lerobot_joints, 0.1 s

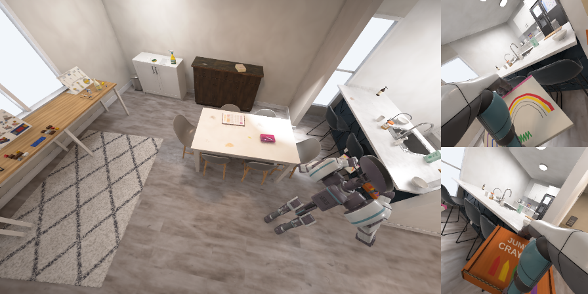R joints 35 27 -21 115 13 -75 38, 737 -175 283, 32 12 -94, 95 -9 31, 119, tips 22 -21 148, 30 136 149, 6 135 153. L joints 36 20 -24 114 -4 -84 30, 738 172 281, 31 14 -94, -94 -8 -32, 119, tips 22 26 145, 31 -138 149, 7 -138 153. Torso joints 555. Base. Camera -1126 68 1660, 32 52 -79, 90 -43 8
{"right_j1.pos": 35.1, "right_j2.pos": 26.6, "right_j3.pos": -21.1, "right_j4.pos": 114.5, "right_j5.pos": 12.6, "right_j6.pos": -74.8, "right_j7.pos": 37.6, "right_grip.pos": 100, "right_thumb_x.pos": 21.8, "right_thumb_y.pos": -20.6, "right_thumb_z.pos": 148.0, "right_index_x.pos": 29.8, "right_index_y.pos": 136.1, "right_index_z.pos": 149.3, "right_middle_x.pos": 6.1, "right_middle_y.pos": 135.0, "right_middle_z.pos": 153.2, "left_j1.pos": 36.4, "left_j2.pos": 19.7, "left_j3.pos": -23.7, "left_j4.pos": 113.8, "left_j5.pos": -4.1, "left_j6.pos": -83.7, "left_j7.pos": 29.6, "left_grip.pos": 100, "left_thumb_x.pos": 22.4, "left_thumb_y.pos": 26.0, "left_thumb_z.pos": 144.7, "left_index_x.pos": 30.7, "left_index_y.pos": -138.3, "left_index_z.pos": 148.8, "left_middle_x.pos": 6.6, "left_middle_y.pos": -138.2, "left_middle_z.pos": 152.5, "t1.pos": 554.8, "forward.pos": 0.0, "left.pos": 0.0, "turn_left.pos": 0.0}

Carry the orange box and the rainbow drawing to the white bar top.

{"right_j1.pos": 34.8, "right_j2.pos": 26.7, "right_j3.pos": -20.9, "right_j4.pos": 115.1, "right_j5.pos": 12.5, "right_j6.pos": -74.9, "right_j7.pos": 37.7, "right_grip.pos": 100, "right_thumb_x.pos": 19.9, "right_thumb_y.pos": -10.1, "right_thumb_z.pos": 150.0, "right_index_x.pos": 29.5, "right_index_y.pos": 123.3, "right_index_z.pos": 153.3, "right_middle_x.pos": 6.2, "right_middle_y.pos": 122.9, "right_middle_z.pos": 155.3, "left_j1.pos": 36.2, "left_j2.pos": 19.8, "left_j3.pos": -23.7, "left_j4.pos": 114.4, "left_j5.pos": -4.2, "left_j6.pos": -83.9, "left_j7.pos": 29.7, "left_grip.pos": 100, "left_thumb_x.pos": 19.6, "left_thumb_y.pos": 17.0, "left_thumb_z.pos": 146.7, "left_index_x.pos": 30.3, "left_index_y.pos": -122.6, "left_index_z.pos": 153.4, "left_middle_x.pos": 6.4, "left_middle_y.pos": -124.4, "left_middle_z.pos": 154.3, "t1.pos": 554.9, "forward.pos": 19.1, "left.pos": 0.0, "turn_left.pos": 0.9}
